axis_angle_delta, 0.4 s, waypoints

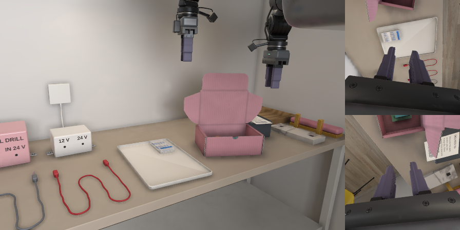R 464 -165 251, -1 0 -100, 99 -14 -1, 30. L 488 165 341, -2 0 -100, -99 17 2, 29. Base. Camera -339 464 380, 92 -29 -26, -29 -96 3

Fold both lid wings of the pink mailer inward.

right position: 8.0 -0.3 -0.3; rotation: -0.08 -1.00 0.01 0.1
left position: 9.8 -5.7 -8.9; rotation: 0.09 -0.80 -0.59 0.8
base: 0.0 0.0 0.0
